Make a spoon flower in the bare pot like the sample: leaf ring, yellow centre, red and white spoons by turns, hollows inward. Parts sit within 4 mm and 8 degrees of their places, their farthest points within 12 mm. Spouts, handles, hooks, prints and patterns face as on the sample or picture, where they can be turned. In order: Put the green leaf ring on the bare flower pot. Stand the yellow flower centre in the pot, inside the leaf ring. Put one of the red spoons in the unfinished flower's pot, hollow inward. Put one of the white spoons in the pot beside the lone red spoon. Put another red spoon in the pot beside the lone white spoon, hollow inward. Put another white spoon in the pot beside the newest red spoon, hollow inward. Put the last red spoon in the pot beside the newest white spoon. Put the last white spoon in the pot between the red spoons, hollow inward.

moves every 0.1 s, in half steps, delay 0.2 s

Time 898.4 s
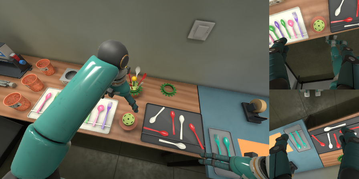C557 R586629247500600500411499546126t500425646i512574647m488574647e650586211 L489612303500600500589499454126t500575645i512426647m488426647e456576239

hold
R500492500e499506506 L500492498
R498476498502500500500e498512516 L498476498502500500500e492488501
R498460498502500498500e496504516 L498458496e488472501
R498448498502500498500e491488509 L498448496502500498500e494454495
R498440498e488480503 L498442496e503446490
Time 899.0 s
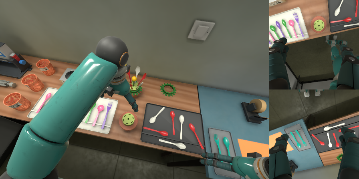C557 R586625247500600502411499546126t500425646i512574647m488574647e650587213 L489608302501600501589500454126t500575645i512426647m488426647e456574239

R498448498e488478499 L498446498e507444491
R498456498502500500500e489474491 L500454500e507442489
R500460500e487476487 L502460500e511440487
R502470502498500500500e485482487 L504470502e517442488
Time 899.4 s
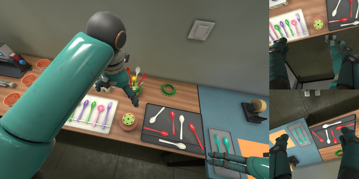C557 R586613246500600502411499546126t500425646i512574647m488574647e647583214 L488596301501600501589500454126t500575645i512426647m488426647e456563237

R501488506496500502500e487496489 L503488508498500502500e519454494
R503506508496500502500e492516499 L505506511
L503510508498500500500
hold
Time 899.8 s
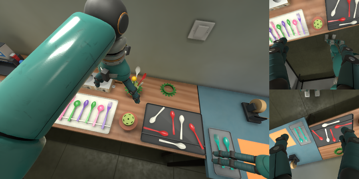C557 R586608246500600502411499546126t500425646i512574647m488574647e644579211 L489590302501600501589500454126t500575645i512426647m488426647e459551235

hold
hold
hold
R500500500 B501502501
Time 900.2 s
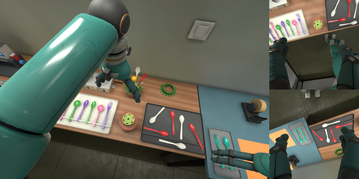C557 R587609247500600500411500546126t500425646i512574647m488574647e644581211 L489592303501600500589499454126t500575645i512426647m488426647e460551236

B502506502
B503509503
B505513504
B506516505
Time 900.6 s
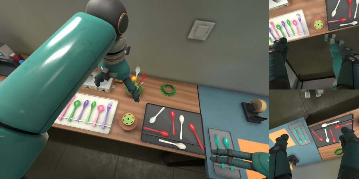C557 R586609248500600501411499546126t500425646i512574647m488574647e643581212 L489591303501600500589499455126t500575645i512426647m488426647e459551236

B507519507
B508522508
L498500500 B509524508
B509527509
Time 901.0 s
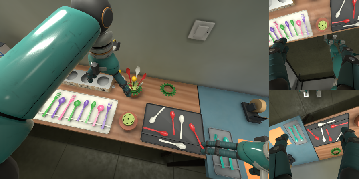C557 R579609254500600501410500544126t500425646i512574647m488574647e638581219 L481592308501600500590499456126t500575645i512426647m488426647e453551240

B510530510
B511532511
B512533511
B513535512
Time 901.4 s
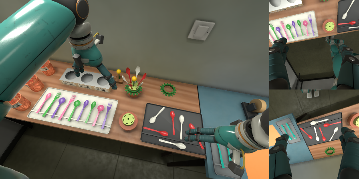C557 R566609265500600501409500541126t500425646i512574647m488574647e627581231 L466592315501600500591499459126t500575645i512426647m488426647e442551246

B513537513
B514538513
B514538513
B514538513
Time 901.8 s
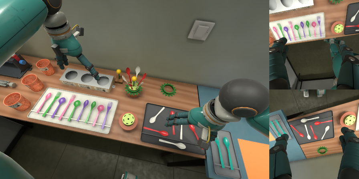C557 R551609278500600501407500538126t500425646i512574647m488574647e613581245 L449592324501600500593499462126t500575645i512426647m488426647e427551254

B513538513
B513539513
B514538513
B513537513
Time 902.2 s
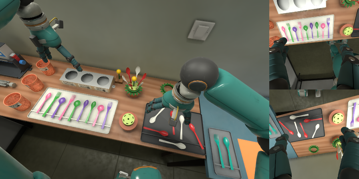C557 R534609291500600501406500534126t500425646i512574647m488574647e597581261 L430592333501600500594499466126t500575645i512426647m488426647e411551262

B513536512
B512535511
B512533511
B511531511
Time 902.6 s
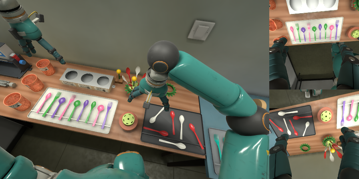C557 R516609303500600501405500531126t500425646i512574647m488574647e581581275 L411592341501600500595499470126t500575645i512426647m488426647e395551269

B510528510
B509526509
B509523508
B508520507
